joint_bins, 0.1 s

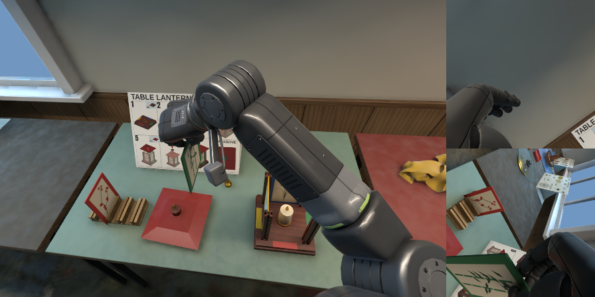R joints 68 68 -42 113 94 -73 -46, 455 -281 389, 47 -13 -87, 22 98 -2, 0, tips 16 42 123, 21 56 124, 4 54 120, -12 63 122, -28 65 109. L joints 90 23 -42 98 47 -88 35, 549 63 585, 47 -17 -87, -81 30 -50, 96, tips 15 12 123, 21 -106 124, 4 -106 125, -13 -107 122, -28 -104 102. Torso joints 381. Base. Camera 101 -330 750, 66 -4 -75, -13 -99 -6

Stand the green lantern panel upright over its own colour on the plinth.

122 140 133 123 140 130 113 0 128 128 128 128 128 128 128 128 128 128 128 128 128 128 128 128 128 128 128 128 128 128 255 128 128 128 128 128 128 128 128 128 128 128 128 128 128 128 128 128 128 128
